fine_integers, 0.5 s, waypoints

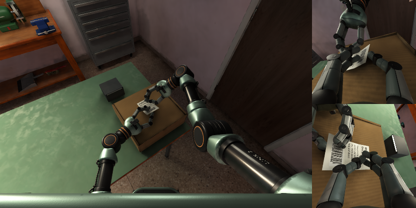R 584 43 130, -13 75 -65, 75 50 42, 0, tips 0 -4 144, 12 4 146, -12 4 146. L 506 34 128, 75 -65 -11, -64 -66 -39, 17, tips 0 18 145, 12 -17 147, -12 -16 146. Base. Head 0 54. Camera 126 0 733, 58 0 -81, 0 -100 0
58378,4307,12974,-9791,-23031,-9642,0,0,-410,14388,1151,355,14627,-1152,389,14621,50649,3416,12819,18601,-11687,19413,1702,0,1760,14504,1151,-1659,14695,-1152,-1647,14628,0,0,0,10,9487

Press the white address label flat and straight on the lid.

58449,4400,12538,-9795,-23031,-9638,0,0,-415,14388,1151,454,14627,-1151,415,14587,50799,3186,12786,18480,-11477,19427,1706,0,1764,14499,1151,-1648,14700,-1151,-1657,14624,10,0,-1,7,9487
